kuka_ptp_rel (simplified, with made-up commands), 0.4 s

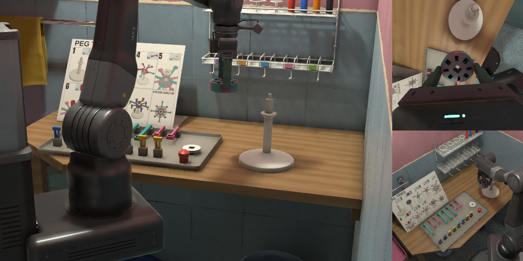R joints -31 24 83 1 73 52, 485 184 236, -1 1 -100, -36 -93 -1, 79. Torso joints 421. Base. Camera -300 -1208 609, 43 85 -31, 90 -45 1

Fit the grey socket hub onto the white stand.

PTP_REL {A1 10.03, A2 4.76, A3 -10.41, A4 -0.04, A5 5.62, A6 -2.39}
GRIP(68.2)
